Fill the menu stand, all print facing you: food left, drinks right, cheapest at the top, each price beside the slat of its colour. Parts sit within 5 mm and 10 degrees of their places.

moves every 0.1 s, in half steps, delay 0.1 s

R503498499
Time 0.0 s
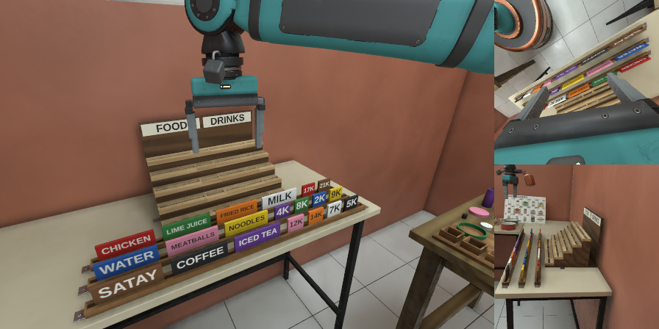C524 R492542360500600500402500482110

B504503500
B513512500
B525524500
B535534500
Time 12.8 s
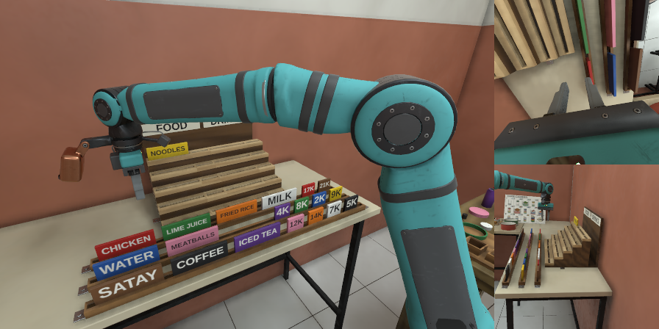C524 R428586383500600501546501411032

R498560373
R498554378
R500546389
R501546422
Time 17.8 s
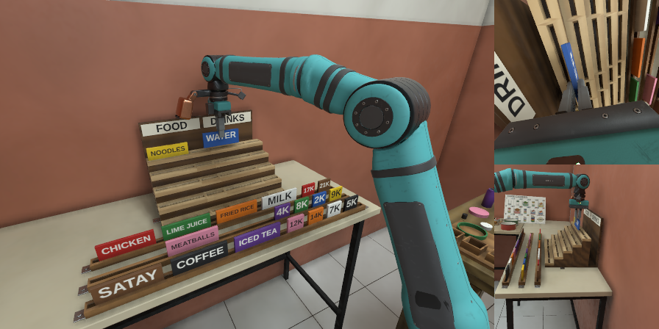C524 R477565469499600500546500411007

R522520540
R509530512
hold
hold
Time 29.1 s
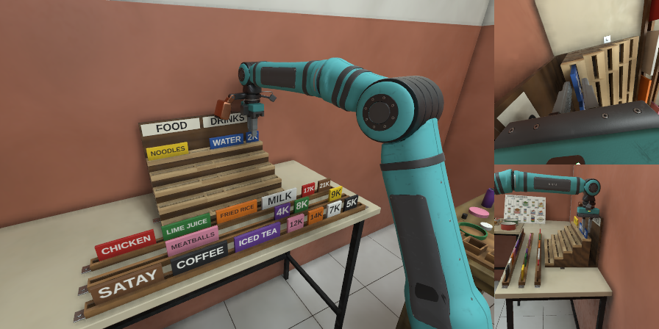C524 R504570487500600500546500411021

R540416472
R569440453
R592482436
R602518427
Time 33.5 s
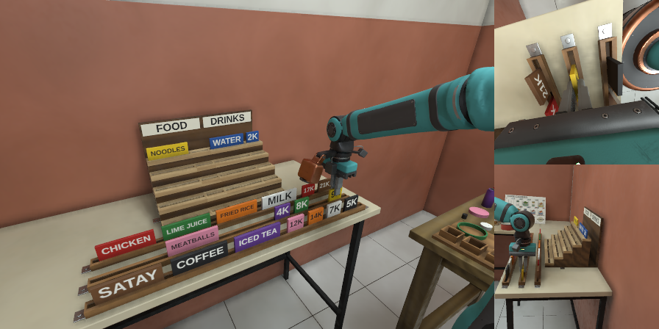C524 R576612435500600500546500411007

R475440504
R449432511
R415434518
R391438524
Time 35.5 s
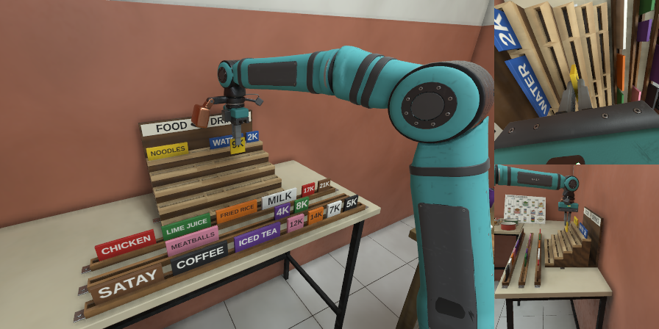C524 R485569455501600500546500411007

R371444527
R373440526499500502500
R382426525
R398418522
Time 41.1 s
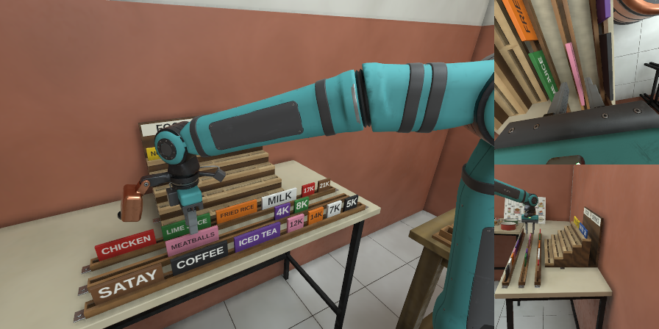C524 R464603377500600500546500411032

hold
R501526498
R501550498
R501558498
R501544498
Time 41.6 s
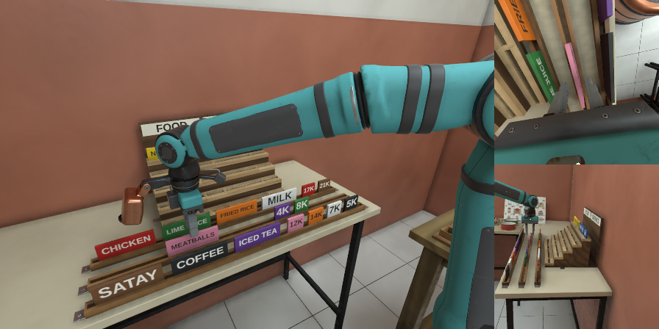C524 R463607377500600500546500411032

R501522498
R503508499
hold
R503498499500500500468
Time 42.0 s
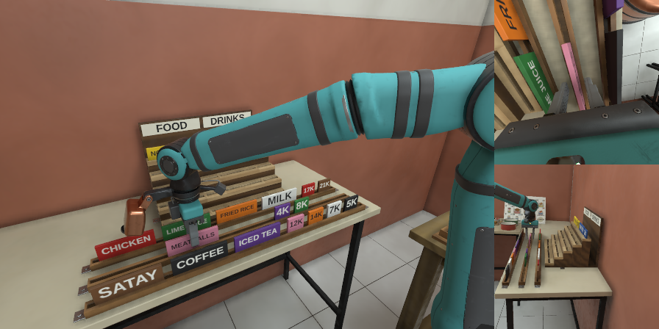C524 R463612377500600500546500411032

hold
hold
hold
R503494499
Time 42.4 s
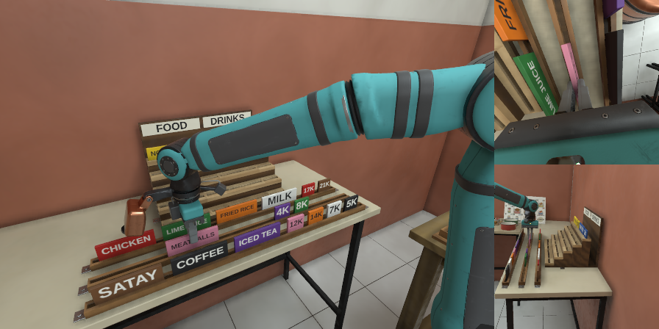C524 R463612377500600500546500411007

R503478499
R499458502
R493434519
R484422539
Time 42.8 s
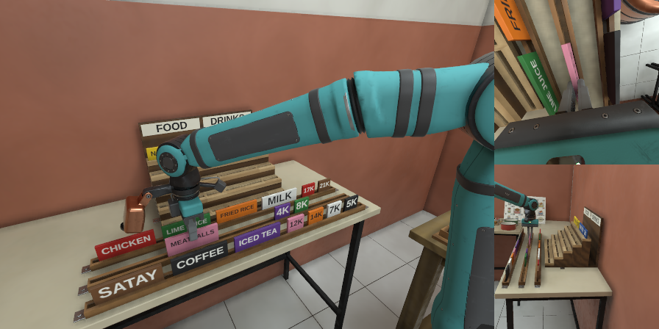C524 R463607377500600500546500411007

R470418570
R459424594
R450432612
R448438619
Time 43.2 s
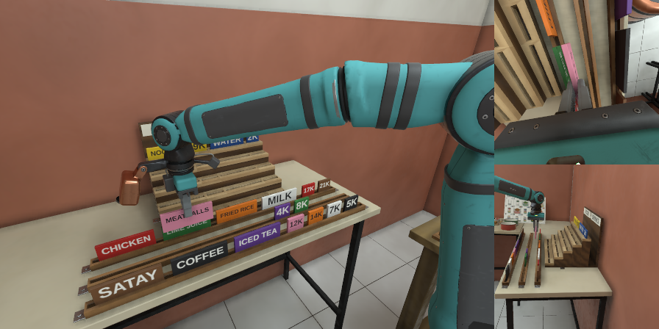C524 R457595390500600500546500411007

R446442623
R446444623
R446444625
R446444623
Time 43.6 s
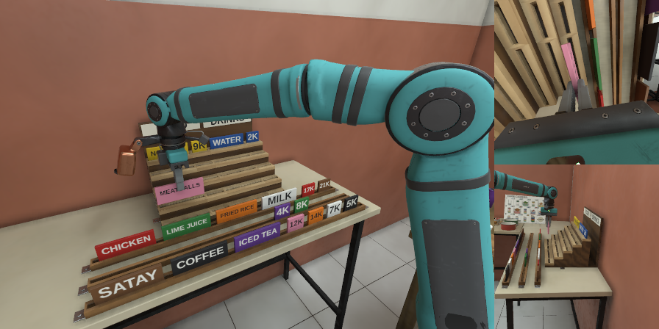C524 R448586410500600500546500411007

R446442623
R449440622
R452440612
R460446596
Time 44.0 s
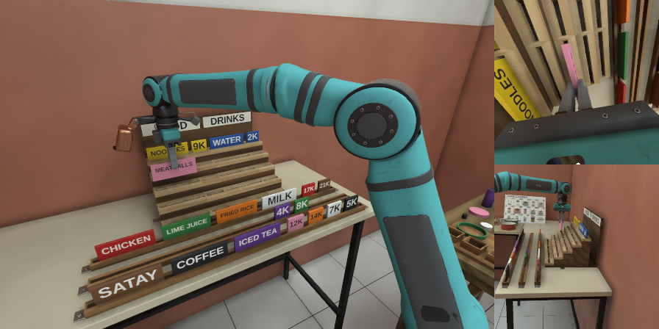C524 R439577430500600500546500411007

R473478562
R486512533
R497526509
hold
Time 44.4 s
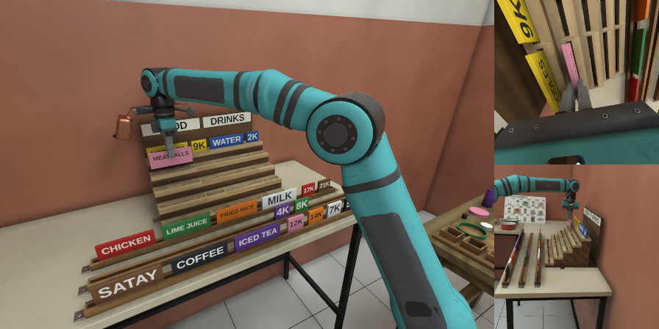C524 R435577438500600500546500411007

hold
hold
hold
R501506498499500502500
R501516498
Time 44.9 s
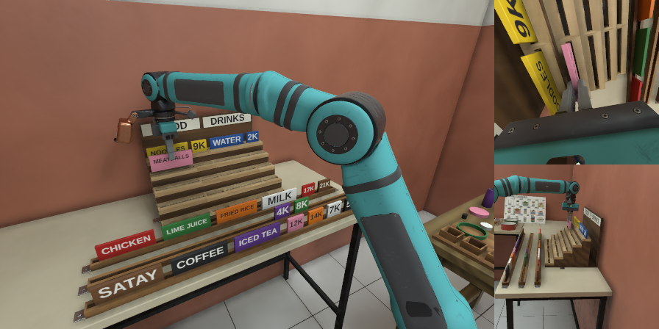C524 R435578438500600500546500411007

R503526499
R503528497
R503524497
R503516499502500501514
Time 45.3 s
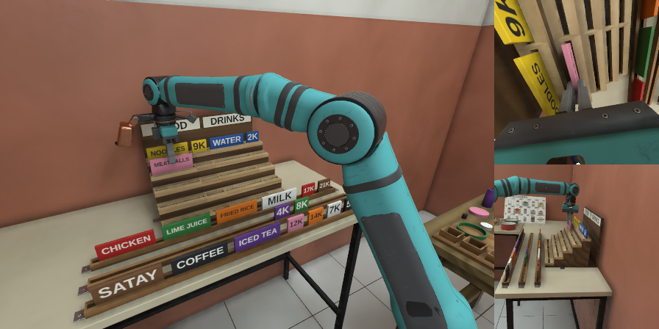C524 R435582438499600500546500411007

R503508499
hold
hold
R501492498
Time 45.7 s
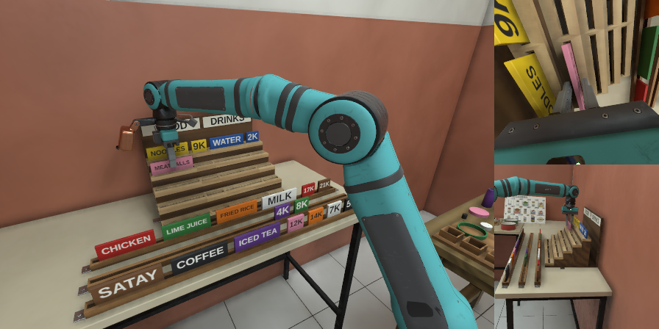C524 R435584438499600501546501411021

R501472498
R503446497
R507420494
R515406488500500500511
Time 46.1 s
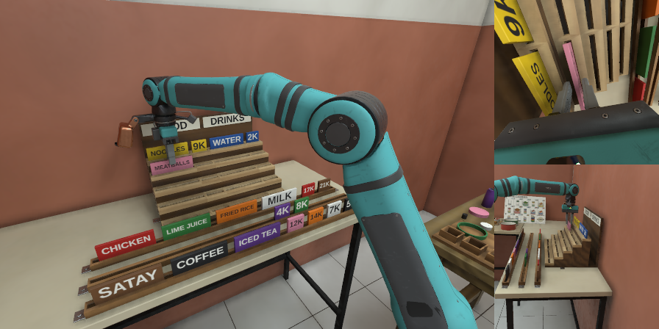C524 R435580438499600501546501411021

R537412469
R564430449
R588468430
R600504420
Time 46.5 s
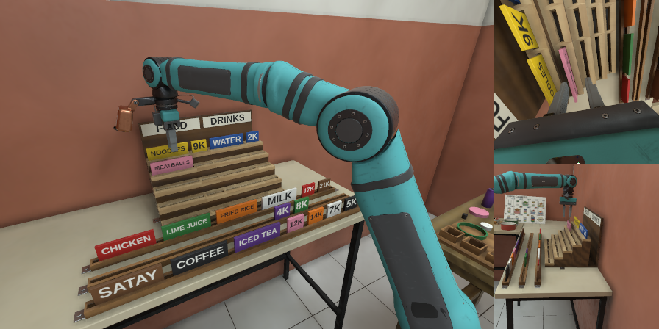C524 R443566432499600501546501411032

R601534416
R601548416
R601552416
R602552418
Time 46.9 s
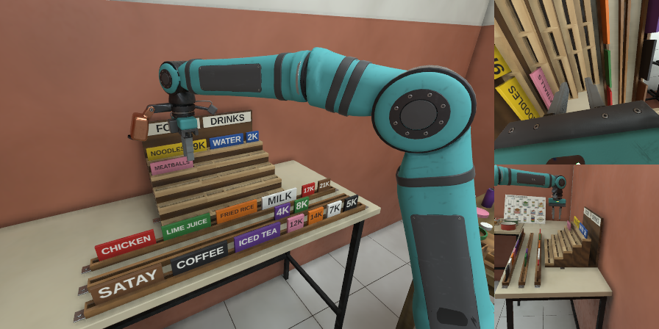C524 R457572420499600501546501411032

R602552418
R603552416
R601552416
R601552416
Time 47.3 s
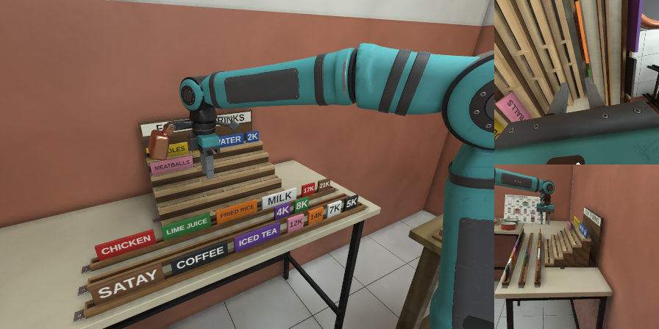C524 R475582406499600501546501411032

R601552416
R601554416
R603552416
R601550418
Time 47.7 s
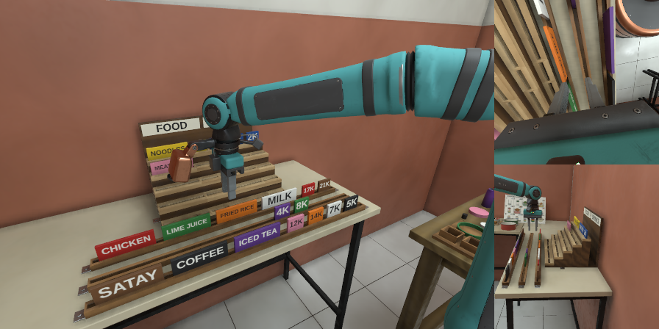C524 R491591392499600501546501411032

R597542421
R588536428
R564540449
R534546472
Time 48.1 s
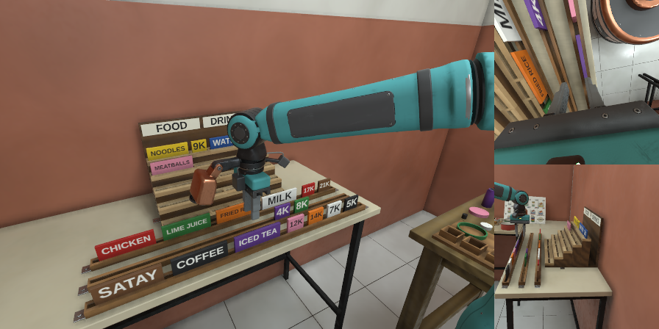C524 R506598381499600501546501411032

R512538490
hold
hold
hold
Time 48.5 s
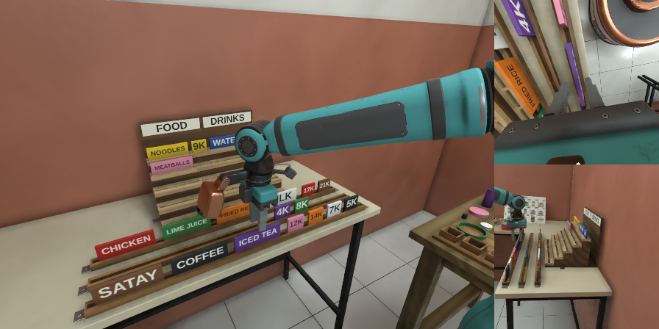C524 R507603380499600501546501411032

R501498498
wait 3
R501498498
hold
hold
R500526500
R500550500499500497500
R500558500
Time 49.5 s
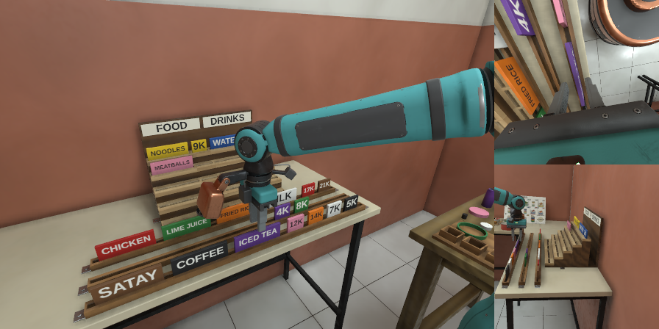C524 R507605380499600501546501411032

R503546499
hold
hold
hold
